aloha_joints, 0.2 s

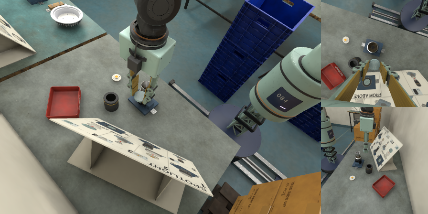R joints 32 47 86 0 48 -41, 770 -470 164, -2 0 -100, -16 99 1, 43. Torso joints 167. Base. Camera 1057 -246 678, -49 -23 -84, -66 73 19
[0.563, 0.817, 1.495, -0.008, 0.846, -0.718, 0.25, 0.167, 0.000, 0.000, 0.000]

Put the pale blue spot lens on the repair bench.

[0.537, 0.882, 1.481, 0.002, 0.778, -0.700, 0.19, 0.167, 0.000, 0.000, 0.000]
